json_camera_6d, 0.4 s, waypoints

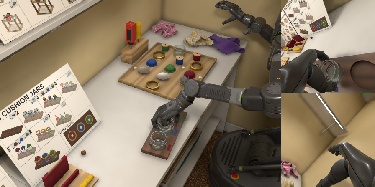R 470 -465 1920, -70 -5 72, -43 -77 -48, 96, tips 15 -12 123, 21 106 124, 4 106 125, -13 107 122, -28 104 102. L 107 130 1389, 1 78 63, 99 -7 8, 63, tips 14 -8 124, 24 -86 125, 6 -85 125, -10 -43 56, -22 -42 51. Base. Camera 1025, 0 -78 -63
{"right": {"position": [0.470, -0.465, 1.920], "rotation": [-0.571, 0.642, -0.511, -0.434, -0.765, -0.475], "gripper": 0.096, "thumb": [0.015, -0.012, 0.123], "index": [0.021, 0.106, 0.124], "middle": [0.004, 0.106, 0.125], "ring": [-0.013, 0.107, 0.122], "little": [-0.028, 0.104, 0.102]}, "left": {"position": [0.107, 0.130, 1.389], "rotation": [-0.103, -0.623, 0.775, 0.995, -0.068, 0.077], "gripper": 0.063, "thumb": [0.014, -0.008, 0.124], "index": [0.024, -0.086, 0.125], "middle": [0.006, -0.085, 0.125], "ring": [-0.010, -0.043, 0.056], "little": [-0.022, -0.042, 0.051]}, "base": [0.000, 0.000, 0.000]}

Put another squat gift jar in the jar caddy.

{"right": {"position": [0.470, -0.465, 1.921], "rotation": [-0.571, 0.642, -0.511, -0.434, -0.765, -0.476], "gripper": 0.096, "thumb": [0.015, -0.012, 0.123], "index": [0.021, 0.106, 0.124], "middle": [0.004, 0.106, 0.125], "ring": [-0.013, 0.107, 0.122], "little": [-0.028, 0.104, 0.102]}, "left": {"position": [0.107, 0.134, 1.392], "rotation": [-0.103, -0.623, 0.775, 0.995, -0.069, 0.077], "gripper": 0.065, "thumb": [0.015, -0.006, 0.124], "index": [0.024, -0.087, 0.125], "middle": [0.006, -0.087, 0.125], "ring": [-0.010, -0.043, 0.055], "little": [-0.021, -0.041, 0.052]}, "base": [0.000, 0.000, 0.000]}
